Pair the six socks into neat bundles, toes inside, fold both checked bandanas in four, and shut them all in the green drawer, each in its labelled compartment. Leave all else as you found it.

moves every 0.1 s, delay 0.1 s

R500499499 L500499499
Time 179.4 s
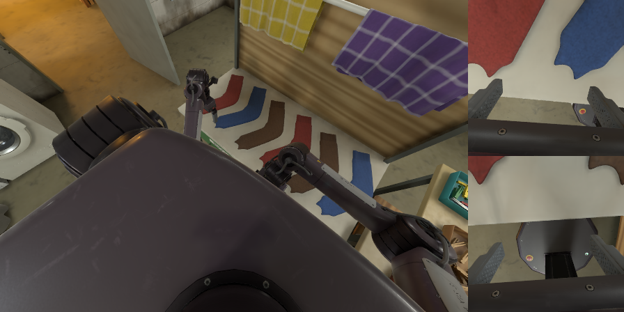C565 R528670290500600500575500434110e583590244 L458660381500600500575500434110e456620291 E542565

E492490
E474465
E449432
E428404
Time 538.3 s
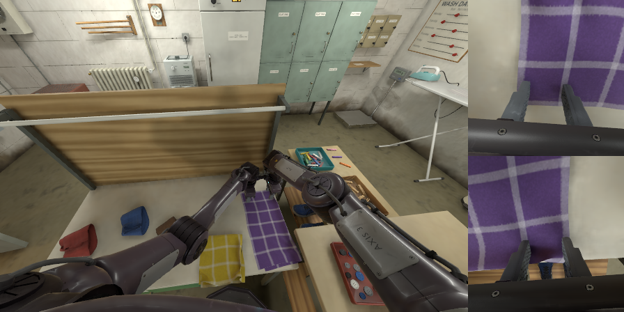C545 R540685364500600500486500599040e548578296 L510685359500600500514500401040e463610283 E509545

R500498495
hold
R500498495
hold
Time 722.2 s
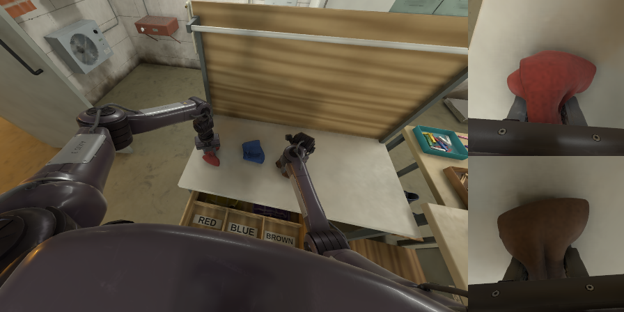C556 R557668342500600500595500530036e554618256 L462668366501600500598499519032e416569315 E512556

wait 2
R500499499500500500497 L500502498500500501497
R500499499500500500508 L500502498500500501496
L500502498500500501508
R501500500500501500497
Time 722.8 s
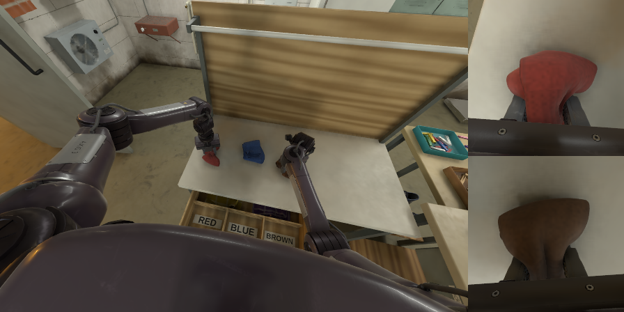C556 R557668342501600500595499530033e554618256 L462668366501600500598499519036e416569316 E512556

hold
L499502498500500500497
hold
hold
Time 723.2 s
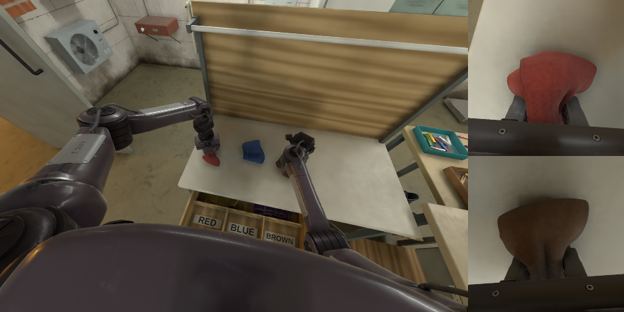C556 R557668342501600500596500529033e554617256 L462668366501600500598499519035e416569316 E512556

hold
R500500499500500500497 L499502498499500501497
hold
R500500499500500500497 L499502498500500501497
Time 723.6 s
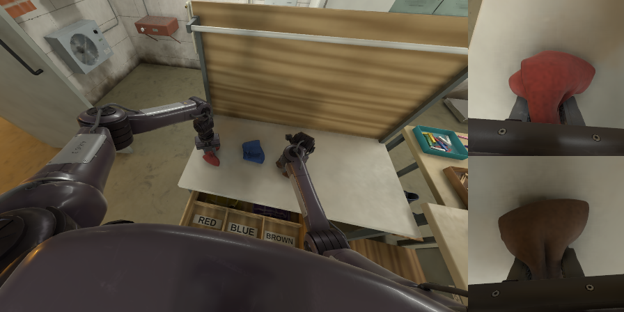C556 R557668342501600500596500529030e554617256 L463668366501600500598499519029e416569316 E512556

hold
R500500499500500500497
hold
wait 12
R501497499 L498499498
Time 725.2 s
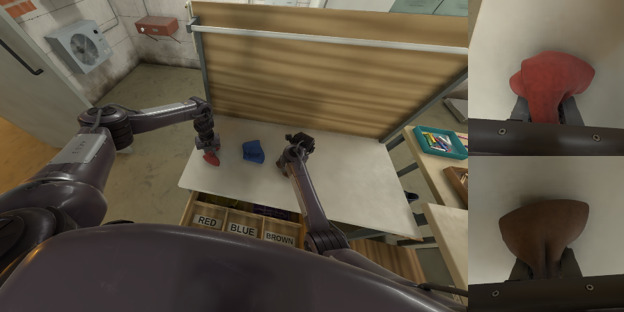C556 R557668342501600500596500529027e554617256 L463668366501600500598499519028e416569316 E512556

R501491499e498490502 L498493498e503492501
R500483499e497481502 L499484498500499500497e504482501
R500476499501500500497e498476503 L501476498e504477501
R500474498501499500496e500477503 L500473497e503478501
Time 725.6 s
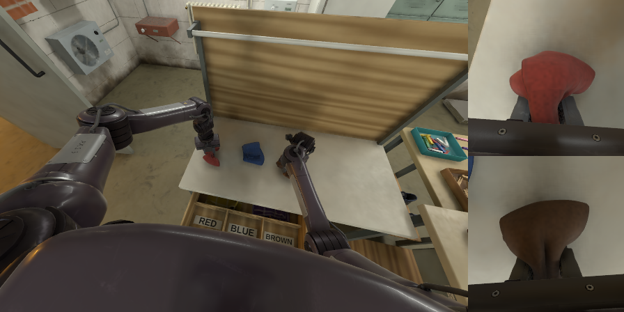C556 R557668342501600500596500529026e555619256 L462669365501600500598499520027e416570315 E512556

R501475498500500500508e500478503 L500475498e504479501
R501480499e497478503 L500480499e506481501
R500489500e495483503 L501488500e507487501
R500505498e497502503 L500504499e504504501
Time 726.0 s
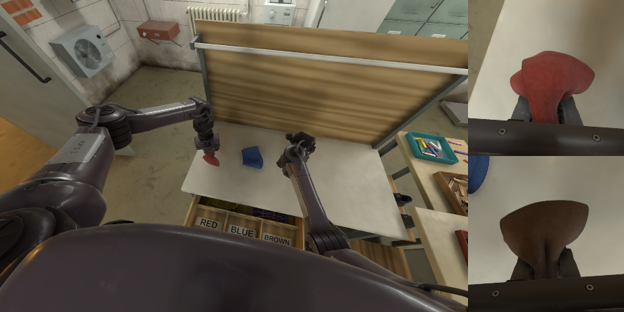C556 R557668342501600500596499529024e555619256 L462668365501600500598499520026e416570315 E512556

Re502512503 L500508497e501512501
L500502498
hold
hold
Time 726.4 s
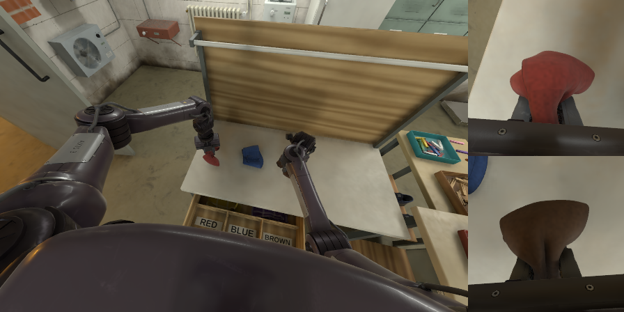C556 R557667342501600500596500529025e555617255 L462667365501600500598499520026e416568315 E512556

hold
R500499499
hold
hold
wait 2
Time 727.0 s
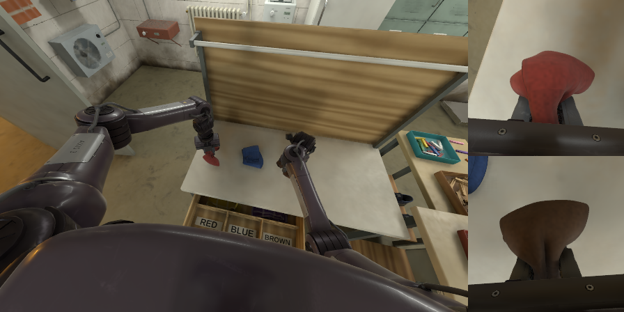C556 R557667342501600500596499529025e555617256 L462667365501600500598499520026e416568315 E512556

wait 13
R500499496 L500499495
R500499492501501500500 L500499490500501500500
R500499486503503501500 L500498483
R500499480504504501500 L500498477500502500500
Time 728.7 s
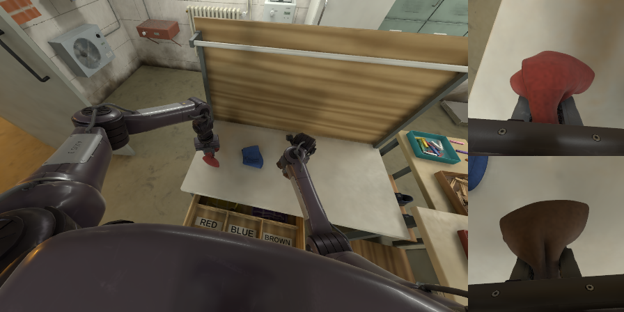C556 R557667340500600501596499528025e556618254 L462667363501600500598499519026e414568314 E512556

R499499475504505501500 L500498472500503500500
R499499473504505501500 L500498469500503500500
R500500473504505501500 L500498468500503500500
R499500472505505501500 L500499467500503500500
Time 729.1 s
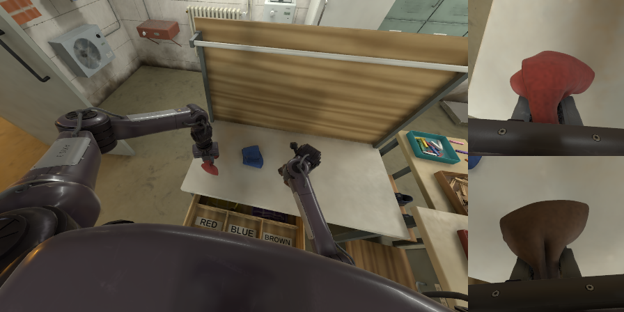C556 R557667330499600508598499521025e557622243 L462667351501600500599499515026e407569312 E512556

R499500472505505501500 L500499467500503501500e489499494
R499500472504506501500 L500498468500503501500e491498495
R499500473504506501500 L500498469500503500500e491498495
R499500472504505500500 L500499468e491501494
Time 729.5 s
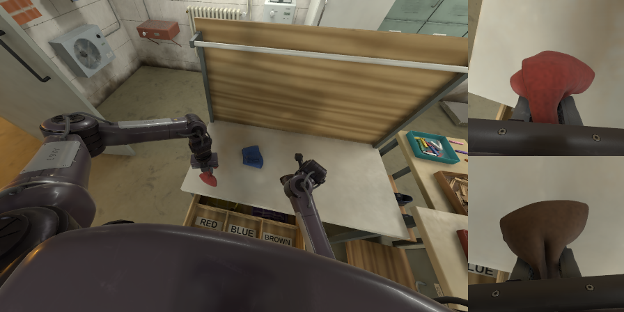C556 R556667318498599515599500513025e556624228 L462667337500600500599500511026e401569309 E512556

R498500472504504500500 L500500468500502500500
R497501471503504501500 L500501468499503500500
R495503470501504501500 L499502468499503500500
R494504470500503500500 L500503469500503500500
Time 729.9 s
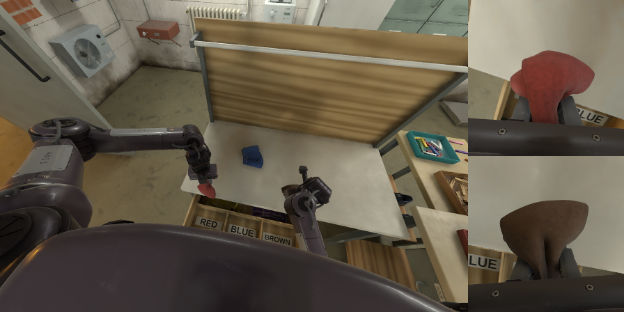C556 R556667306499598520600500506025e551623214 L462667324500600500600500507025e397569306 E512556

R494504470500502500500 L500504470500503500500
R493504469499502500500 L500505470
R493505469499502500500 L499505469500502500500
R494505469499502500500 L499505469500503500500e498502497
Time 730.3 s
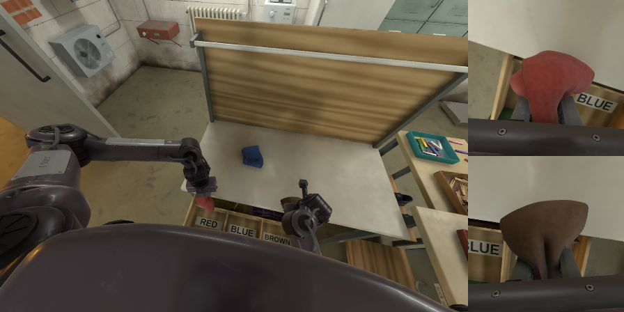C556 R553669293500598519600500503025e548619201 L462669311500600500600500504025e394571303 E512556

R493506469499502500500 L500506470500503500500
R493507470498502500500e473484478 L500507471500502500500
R494510472497502500500e475485482 L500510473500501500500
R494515474497501500500e483484482 L500514476500501500500
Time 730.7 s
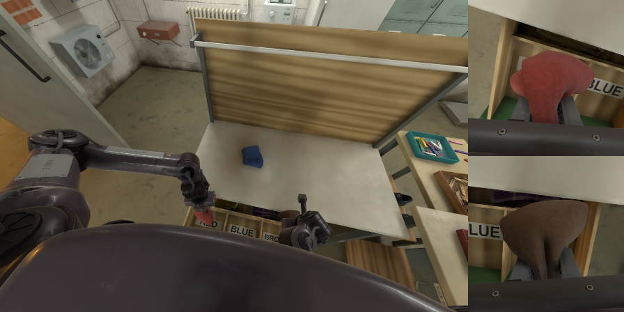C556 R550672280500599517600500500025e537613190 L462672298500600500600500500025e394574301 E512556

R494520477496500500500e492488484 L500519479500501500500
R496523480495500500500e496492491 L499523481
R497526483495500500500e497495496 L500525485
R497526487495500500500e497499500 L500526488
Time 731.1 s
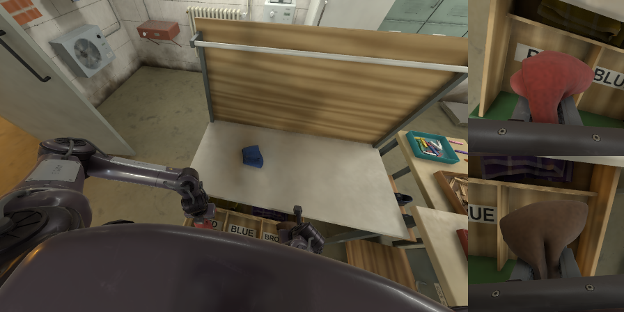C556 R547681271500599510600500499025e532607183 L462682290500600500600500499025e394578300 E512556

R498525490496501500500e499501503 L500525492
R499521494497500500500e501503503 L500521495
R500516497498500500500e503503503 L500515497
R500510499e504503502 L500509498
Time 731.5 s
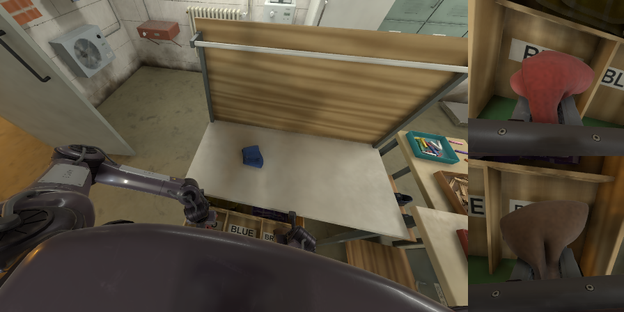C556 R546692267500600504600500499025e531607184 L462692287500600500600500499025e396583298 E512556

R500504499e502501501 L501504499
Re500501500
hold
hold
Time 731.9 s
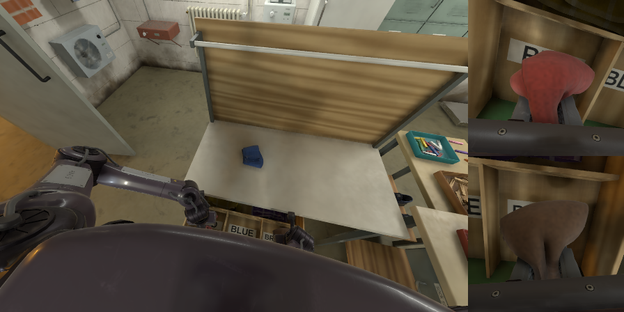C556 R546694267501600504600499499025e532608184 L462694286500600500600500499025e397584298 E512556

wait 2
R500502499 L500501500
R500504499 L500504500
R500507500499500501500 L500507499
R500510500e502503504 L499509499
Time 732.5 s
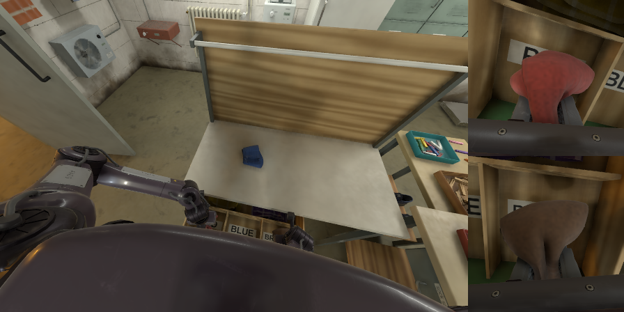C556 R546694267500600504600500499025e531608184 L461695287500600500600500499025e397585298 E512556

R500513499e506503502 L499512499
R500515499500500500500e507504503 L500514499
R500515500499500500500e507504504 L499515500501501501500
R500514500e503504506 L499514500
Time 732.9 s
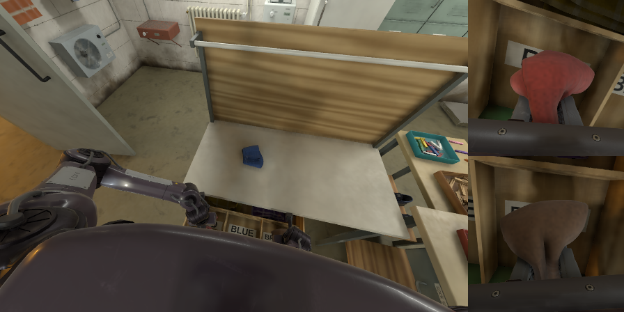C556 R546700267500600503600500499025e533609186 L461700287500600500600500499025e398587298 E512556

R500513499e498503506 L500512500
R499511499e497503505 L499510499
R499509499e501503504 L499509499
R500508499499500501500e504503504 L500508499
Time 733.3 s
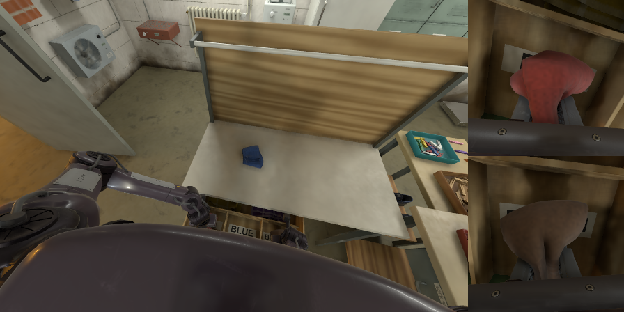C556 R546706267500600502600500499025e533611188 L461706287499600500600501498025e400589297 E512556

R501507499e505503504 L501507499
R501507499e505503503 L501507499
R501507499e503503503 L500507500
R500507500500500500500e501503504 L500507500
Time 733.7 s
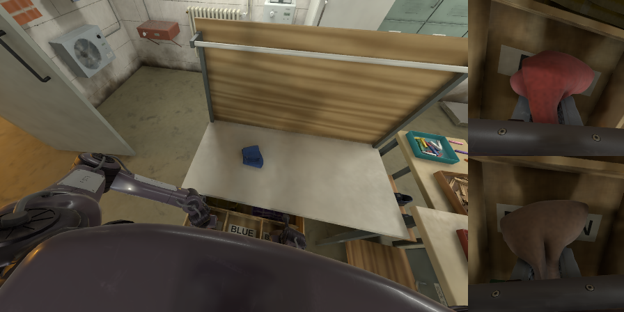C556 R546710267499600500600501499025e535612189 L460710287499600500600501498025e402591297 E512556

R500507499e499503505 L500506499
R500506499e499502504 L500505499
R500504499e500501503 L500504499
R501502499e500501503
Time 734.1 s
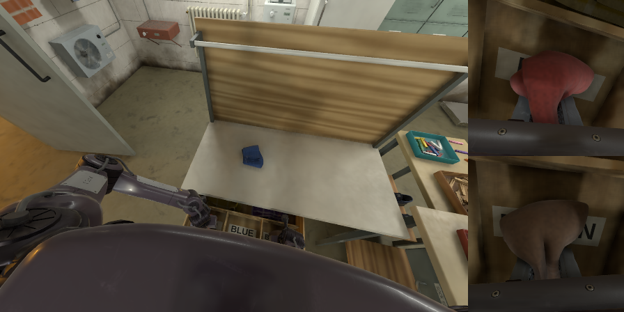C556 R546713267499600500600501499025e535613190 L460713287500600500600500498025e403592297 E512556

Re500501502 L500501499
R500501499500500500500
hold
hold
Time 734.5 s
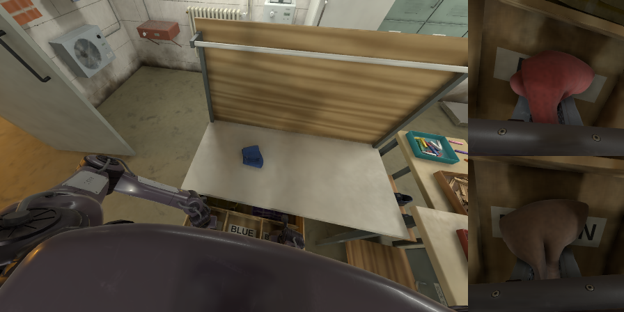C556 R546714267499600500600501499025e535613191 L460713287500600500600500498025e404593297 E512556

hold
R500500499500500500540 L500500500500500500540
R500500499500500500540 L500500500500500500540
R501500499500500500540 L500500499500500500540
R501501499500500500540 L500500499500500500540
R500500500500500500540 L501500499500500500540
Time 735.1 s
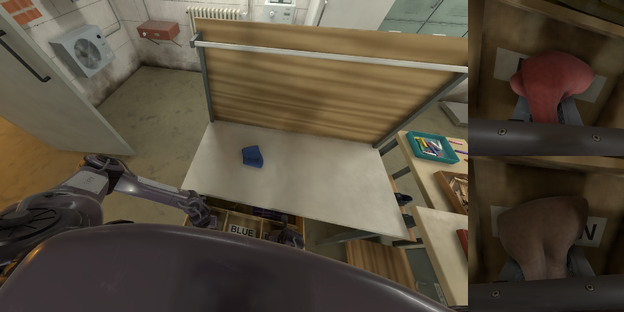C556 R546714267499600500600501499052e535613191 L460713287500600500600500498028e403593297 E512556

R500499500500500500540 L501499499500500500540
R500499499500500500540 L501499499500500500540
R500500499500500500538 L500499500500500500540
L500500500501500500532
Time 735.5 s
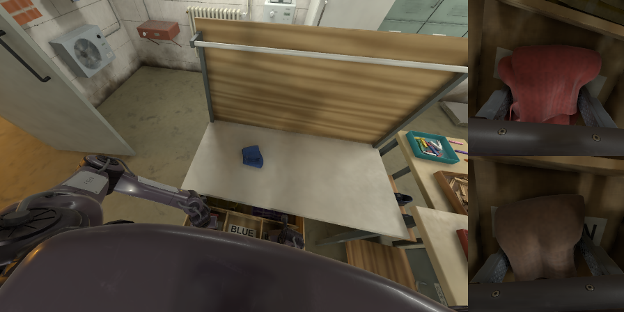C556 R546714267499600500600501499094e535613191 L460713287500600500600500498086e404593297 E512556

hold
L500499498500500500500
L501499499
hold
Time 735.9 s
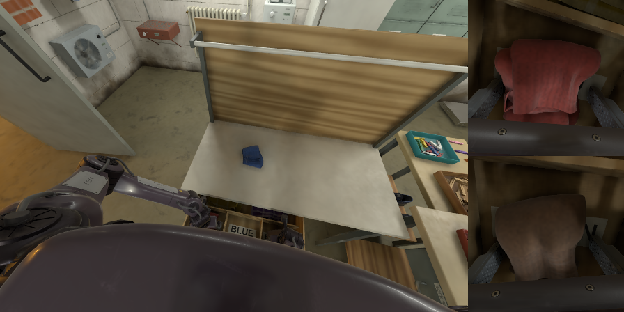C556 R546714267499600500600501499110e535613191 L460713287500600500600500498110e403593297 E512556

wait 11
L500500499
R501500500
L500500500
hold
R500500499
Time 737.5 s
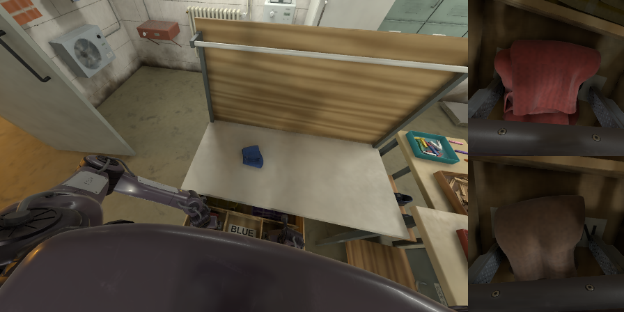C556 R546714268499600500600501499110e535613191 L460714287500600500600500498110e403593297 E512556

hold
R500499499 L500499499
R500497499 L500496499
R500494499 L500493499
R500488499501500500500 L501488499
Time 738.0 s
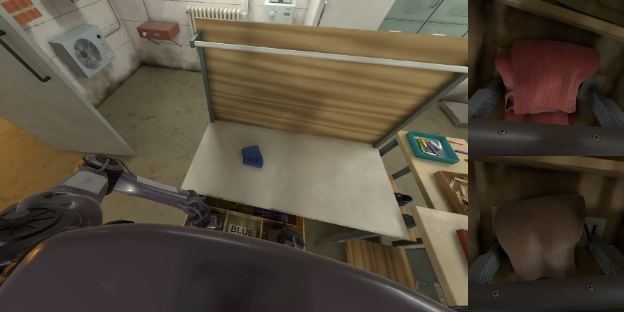C556 R546713267499600500600501499110e535613191 L460713287500600500600500498110e403593297 E512556

R500483499 L501484499
R500479499501500500500 L500479499
R500477499502500500500 L500476499e492489503
R501476499 L501475499e493488504
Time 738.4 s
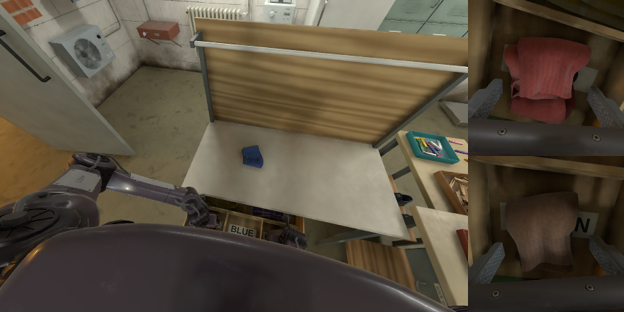C556 R546705268500600501600500499110e537611187 L460705287500600500600500498110e400590297 E512556

R500475499502500500500 L500476499499499500500e493489502
R500475499 L501475499e493490501
R500476499502500500500 L501476499e494491501
R501479499502500500500 L501478499e496492502
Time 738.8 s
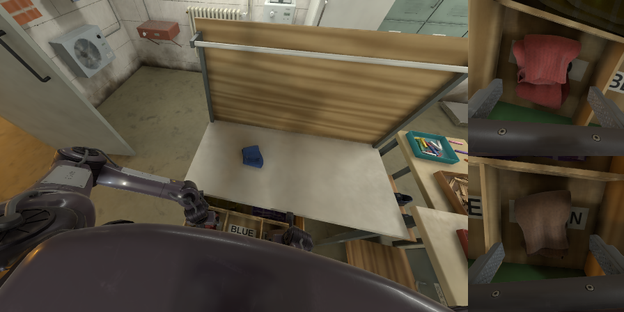C556 R545694267500600504600500499110e540608182 L461694287500600500600500499110e397585298 E512556

R501482499502500500500 L501482499
R501487499 L502487499
R501492499501500500500 L501491499
R500496500
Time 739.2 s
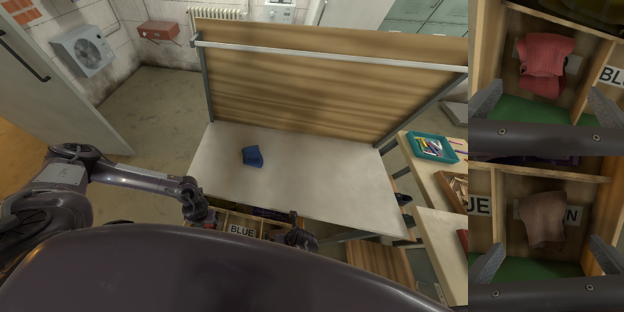C556 R546687267500600506600500499110e543606179 L461687287500600500600500499110e395581298 E512556

hold
hold
R501500499
hold
Re510500499
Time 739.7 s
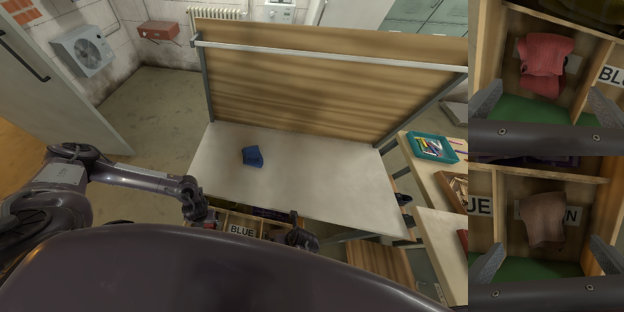C556 R546687267500600507600500499110e543606179 L461686287500600500600500499110e395581298 E512556

Re520499497
Re523499498
Re521499499
Re520499500
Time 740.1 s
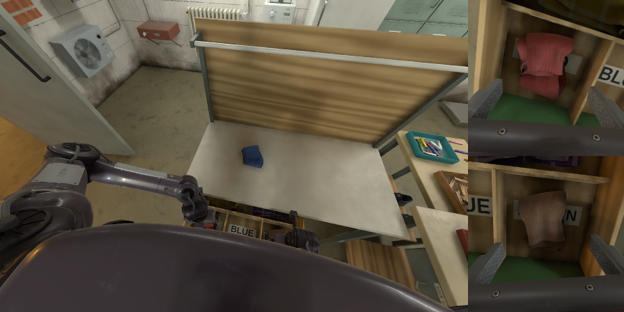C556 R546687267500600507600500499110e550606178 L461687287500600500600500499110e395581298 E512556

Re518499501
Re518500502
Re517500503
Re517501504
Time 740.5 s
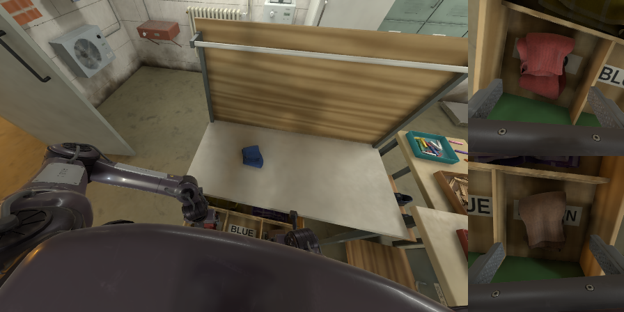C556 R546687267500600507600500499110e560605178 L461687287500600500600500499110e395581298 E512556

Re517501505
Re518501507
Re519501508
Re519501510
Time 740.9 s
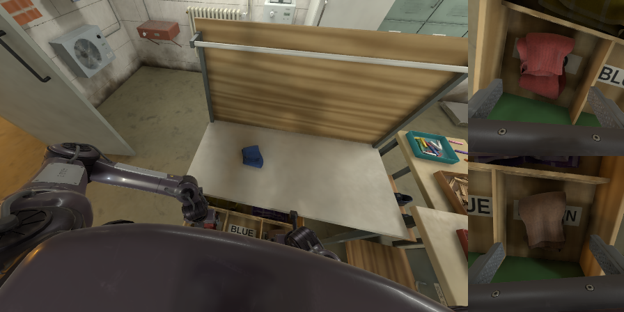C556 R546687267500600507600500499110e568606181 L461687287500600500600500499110e394581298 E512556

Re520501511
Re521501513
R499500499e522501515
Re523500517
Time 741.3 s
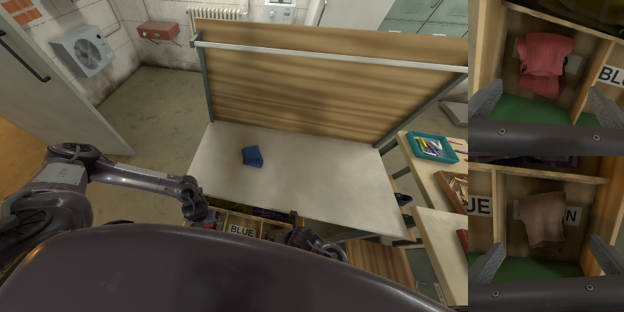C556 R546687267500600507600500499110e578606186 L461687287500600500600500499110e394581298 E512556

Re524499519
Re525498522
Re525496524
Re525494525
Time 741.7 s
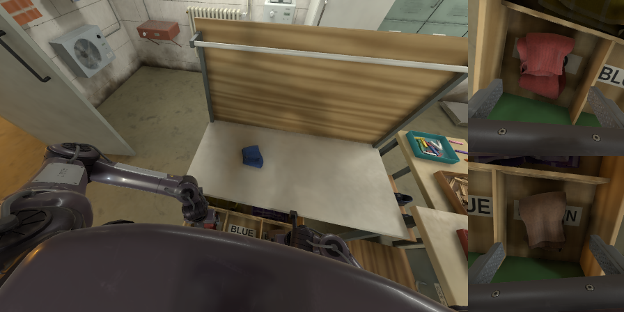C556 R546687267500600507600500499110e590604195 L461687287500600500600500499110e394581298 E512556

Re524493527
Re523492528
Re521491528
R500498499e516492523 L499498498501501500460
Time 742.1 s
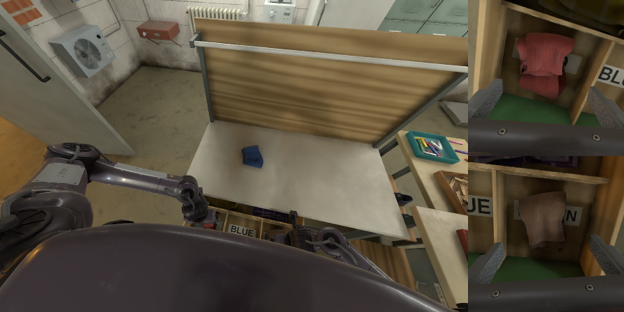C556 R545687267500600507600500499110e601601207 L461687287500600500600500499110e394581298 E512556

R499495501501500500500e508496513 L498497497502502500460
R497491504502500500500 L497494496504503500460
R496485507503500500500 L494491494506505499500
R495479511504500500500 L492488492508507499460
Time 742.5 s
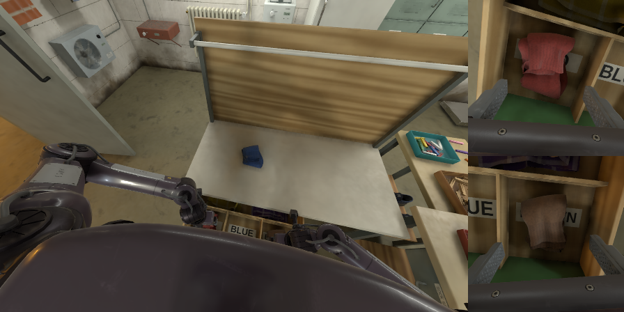C556 R545684269500600509600500499110e605599213 L460685286500600504600500495090e393581297 E512556

R494475515505500499500 L491487490511508498460
R493476519505500499500 L492488488512508498460
R494481519503499500500 L492491488510505499460
R494486519502499500500e483518516 L494494488508503499460
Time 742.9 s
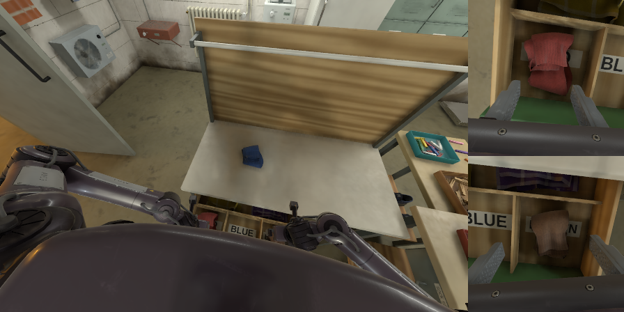C556 R542673276500599516600500499110e602602214 L456680281503598519599500484058e385576292 E512556

R494489520e490513529 L496496489507503498460
R494491519501499500500e506498545 L497498490507502498464e505500505
R495493518e516486553 L495498491507500498500e505511500
R496494517e514482550 L496499489506500498500e503521491
